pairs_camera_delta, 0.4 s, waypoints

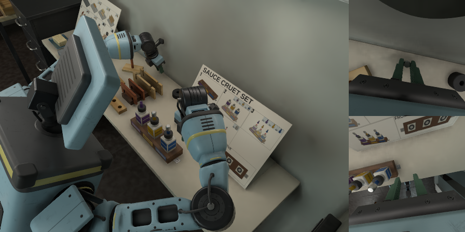R 50 90 906, -2 68 74, 63 58 -52, 34. L -77 -249 1392, 26 47 84, 63 58 -52, 18. Base. Camera 897, 1 -68 -73

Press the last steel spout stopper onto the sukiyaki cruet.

R: position x=+0 y=+0 z=+0 | L: position x=-7 y=-9 z=-87 rotation rx=+0.0 ry=+0.0 rz=+0.1 grip=-10 | base forward=+0 left=+0 turn_left=+0.0
